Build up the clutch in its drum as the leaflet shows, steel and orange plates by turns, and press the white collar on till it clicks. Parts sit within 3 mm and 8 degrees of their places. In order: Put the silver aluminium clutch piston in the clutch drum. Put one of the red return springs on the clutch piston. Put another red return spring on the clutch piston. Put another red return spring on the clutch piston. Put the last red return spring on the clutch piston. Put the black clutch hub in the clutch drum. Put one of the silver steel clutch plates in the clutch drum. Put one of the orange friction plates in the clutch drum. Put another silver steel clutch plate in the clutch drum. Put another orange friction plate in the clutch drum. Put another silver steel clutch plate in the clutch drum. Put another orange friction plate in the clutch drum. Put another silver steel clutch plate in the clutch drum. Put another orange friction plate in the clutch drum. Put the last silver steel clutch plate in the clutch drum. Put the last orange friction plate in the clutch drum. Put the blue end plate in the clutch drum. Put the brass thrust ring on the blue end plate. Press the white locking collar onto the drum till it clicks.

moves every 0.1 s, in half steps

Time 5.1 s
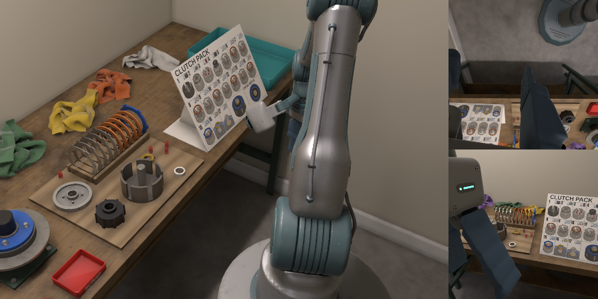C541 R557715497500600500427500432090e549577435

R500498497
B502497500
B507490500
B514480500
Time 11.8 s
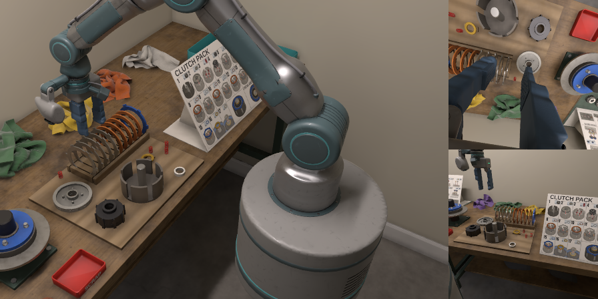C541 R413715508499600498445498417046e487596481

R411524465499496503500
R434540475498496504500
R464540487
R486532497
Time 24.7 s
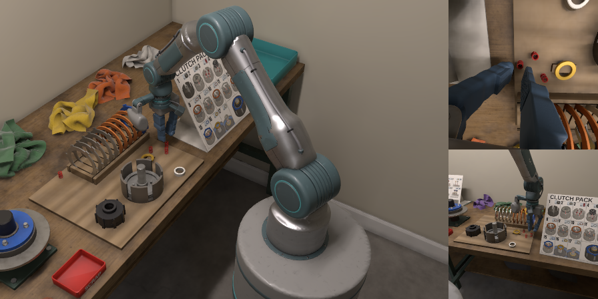C541 R462768568501600499428500430019e507639514

R501538499
R501534499
R503522500
R503510500
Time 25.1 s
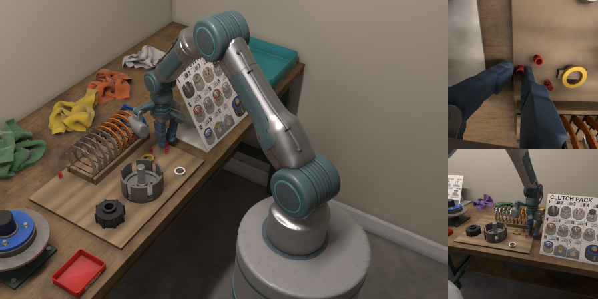C541 R462775569500600500428500430019e505642516

hold
hold
R501496499501500501491
hold
hold
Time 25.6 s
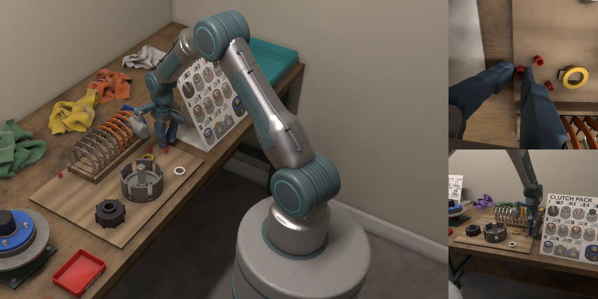C541 R462775569500600500428500430019e505642516

hold
hold
hold
hold
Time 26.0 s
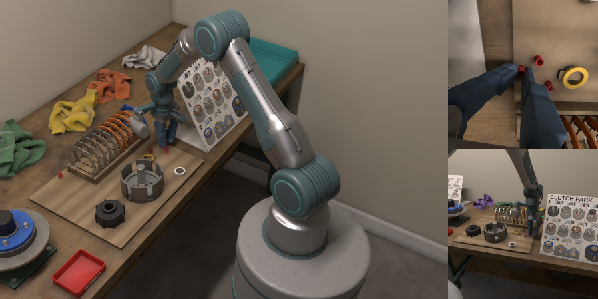C541 R462775569500600500428500430012e505642516

hold
hold
R501498499500500500497
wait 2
R501484499
R501464499
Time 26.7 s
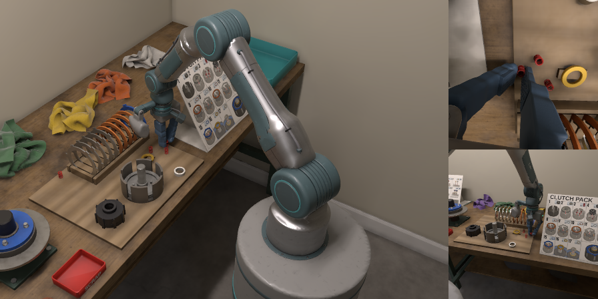C541 R462774569500600500428500430012e505642516

R500438497
R499418490500504500500
R490408465499522499500
R479414435499540499500
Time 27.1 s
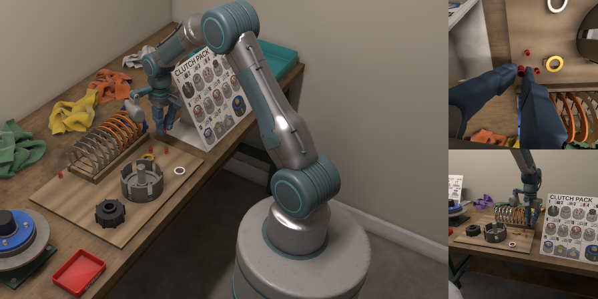C541 R460756564500600500421500439012e509633509

R469444410498554499500
R464474396498562499500
R463492394498564499500
R466496398500562500500
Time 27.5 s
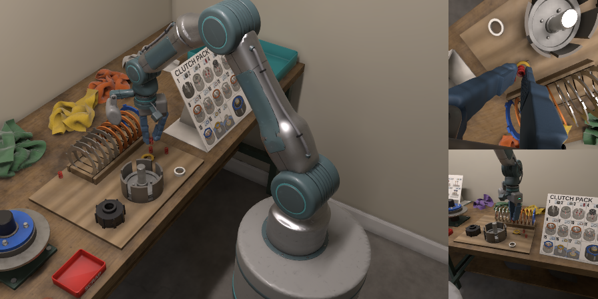C541 R452750542500600500402500480012e508625496

R470498411500554500500
R477498428498544500500
R485498451498532500500
R491498468498520500500
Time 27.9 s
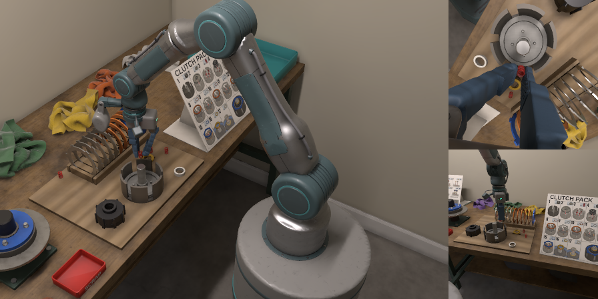C541 R447750528501600499401501510012e506623489

R497498484
hold
hold
hold
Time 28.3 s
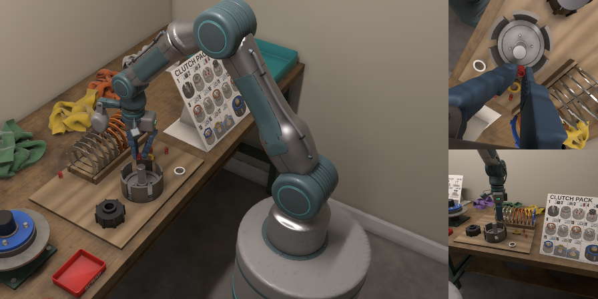C541 R447751527501600499401501512012e506623488

hold
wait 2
R502498502500502500500
hold
hold
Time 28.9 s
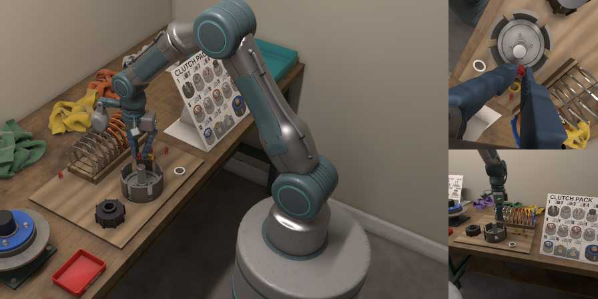C541 R447751528501600499401501513012e506623488

hold
R502510498502498502500
R502526498
R502544498502500502500
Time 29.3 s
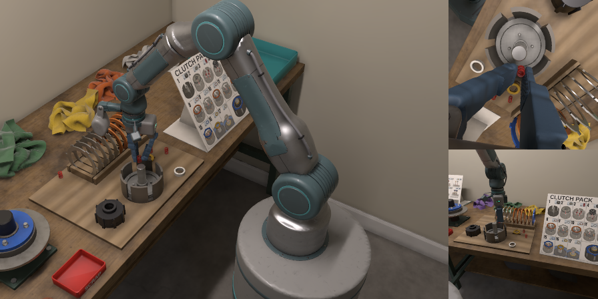C541 R447755527500600500401500512012e505624488

R502556500
R502556500
R502550500
R502538500
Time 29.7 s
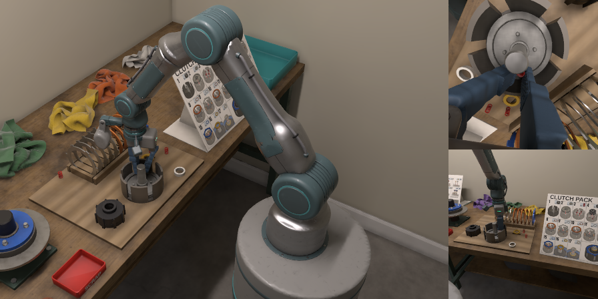C541 R447767527500600500401500512012e499629492

R502524500
R502510500
hold
hold
R502498498500500500504
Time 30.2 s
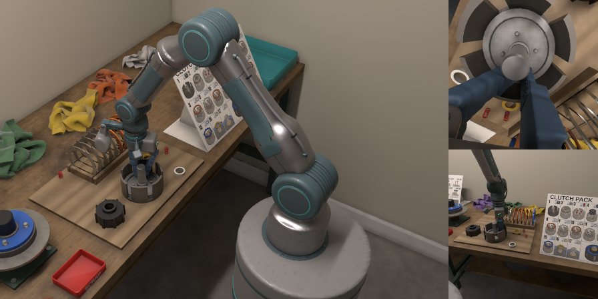C541 R447769527500600500401500512012e498631493

hold
hold
hold
hold
hold
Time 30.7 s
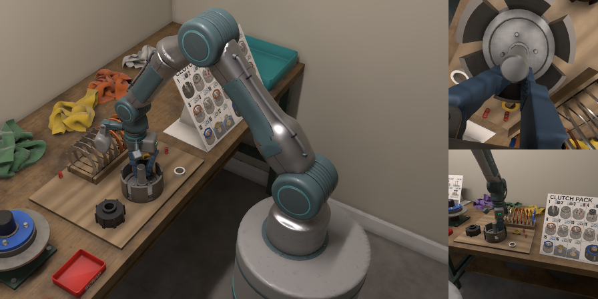C541 R447769527500600500401500512016e498631493

R504484500
R504466500
R502442500
R502422500
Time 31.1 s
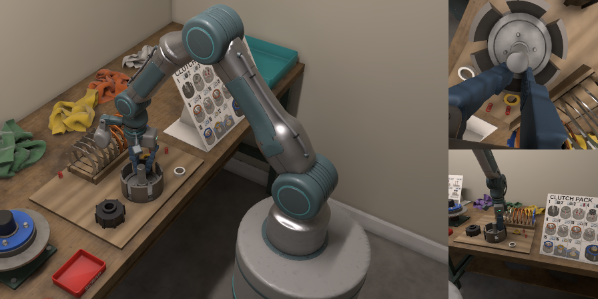C541 R447763527500600500401500512016e501628491

R496406500
R482400500498498500503
R443420498498496500500
R405450496500496500500
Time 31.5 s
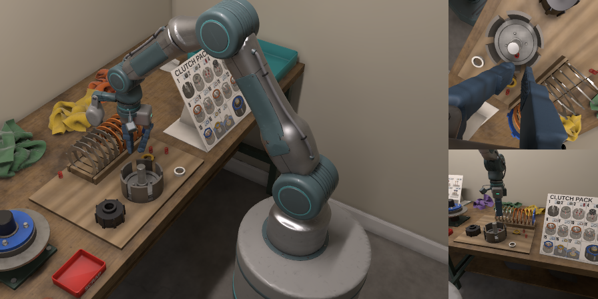C541 R444745527499600500401499511016e506622486

R383478496500496498500
R379492495500494500500
R379498496500494502500
R379498495500494502500
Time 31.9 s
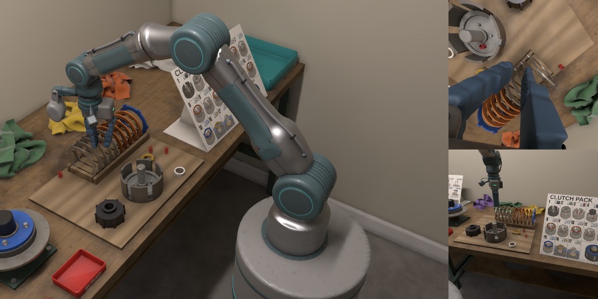C541 R418741527500600500400500507019e491634488

R379504495500494502500
R384516498500494502500
R402546498
R424574498500496502500
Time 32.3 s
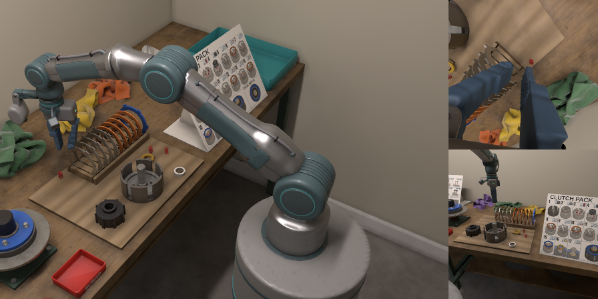C541 R390745527501600499400501503019e474656489

R456584499
R484580500
R498560500
R502540500
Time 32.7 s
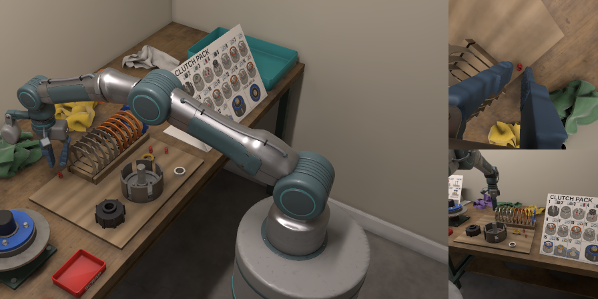C541 R384762526501600499400501502019e468671491

R502516500
R504504500
hold
hold
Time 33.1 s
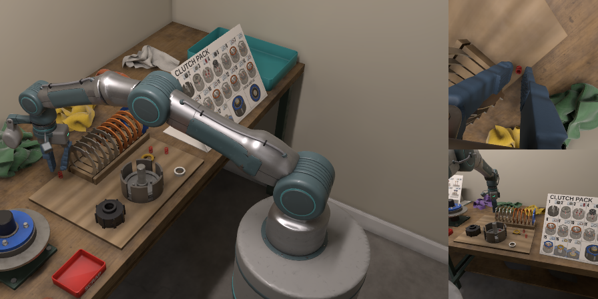C541 R383765526500600500400500502019e468672491

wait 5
R504506498
R504520498500500502500
R504532500
R504538500
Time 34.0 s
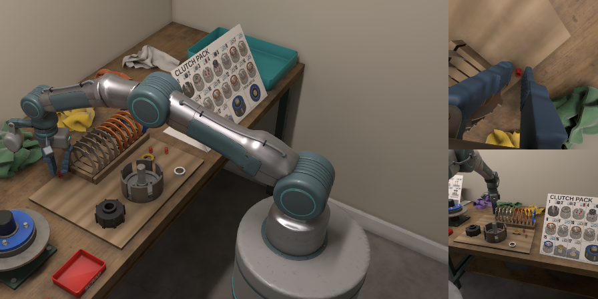C541 R384768526499600500400499502019e467673491

R502532500
R502520498
R506508498
R506500500
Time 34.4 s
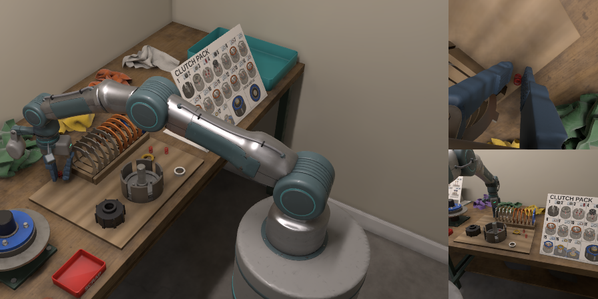C541 R384775526500600499400500502019e466676491

hold
R504496500500498500490
hold
hold
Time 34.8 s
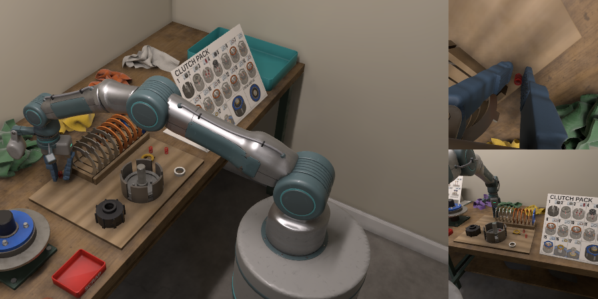C541 R384775526500600500400500501016e466675491

hold
hold
hold
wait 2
R504482500
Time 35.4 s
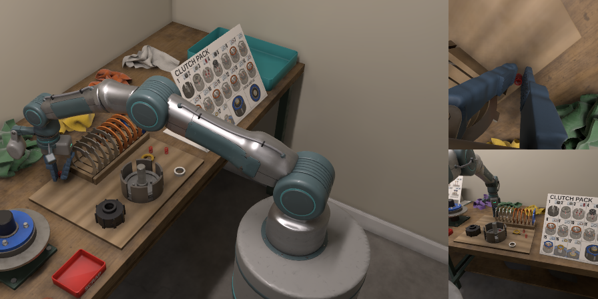C541 R384775526500600500400500501012e466675491

R504464500
R504438500
R506416498
R518394496500498500500
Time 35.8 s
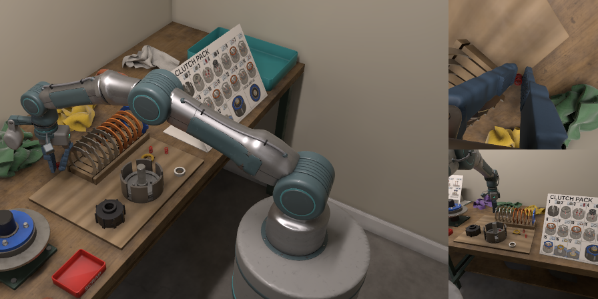C541 R384763526499600500400499501012e469669491

R540388492500492500500
R572408484500482500500
R603440477498474500500
R620472472498470500500
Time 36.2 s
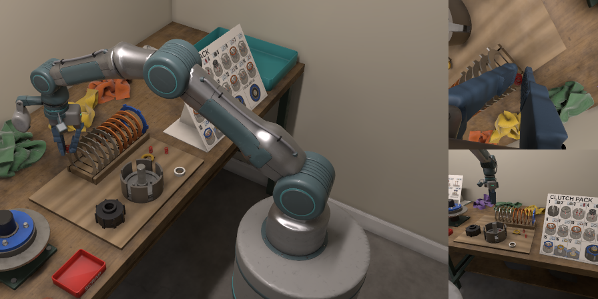C541 R398744523499600499401499489012e481645487

R626492471498468498500
R627500470500466498500
R627500469500466498500
R627500469499466497500
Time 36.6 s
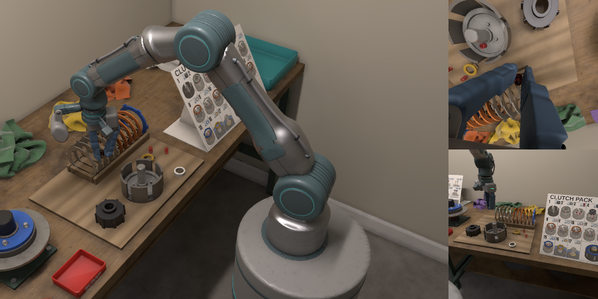C541 R425744516499600500406499465012e498626482

R623504470499468497500
R608514475499472497500
R588522479499476497500
R557528487499486497500
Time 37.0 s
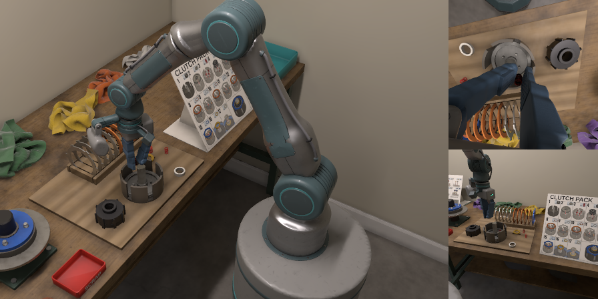C541 R448746510499600499416499445012e511617478

R528526494499494497500
R508516498
R504504498
hold
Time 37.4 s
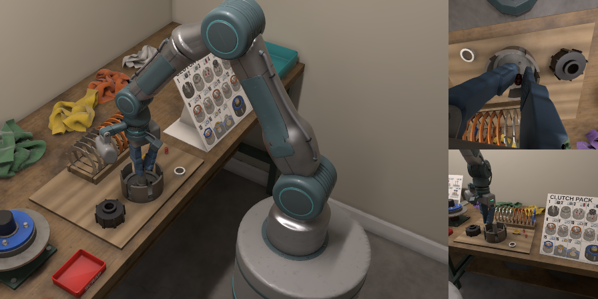C541 R451751510500600499418500443012e510617479

hold
R504510501502498501500
R504526501
R503544500
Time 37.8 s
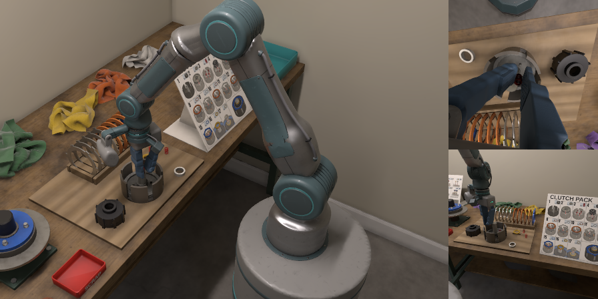C541 R452753509500600499418500442012e509618479

R501554498
R501556498
R503552500500500503500
R503540500
